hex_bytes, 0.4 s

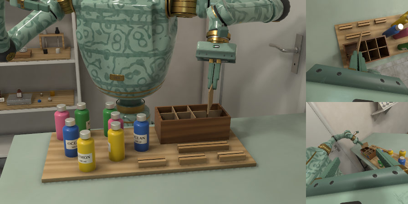R -290 144 1151, 95 18 -25, -28 19 -94, 110. L 173 358 1016, -13 87 -47, -96 0 28, 2. Base. Camera 1370, 0 38 93, 100 -1 0

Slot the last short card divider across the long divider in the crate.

80080080080080080000077686A7B28917FC6E9FFF800800800
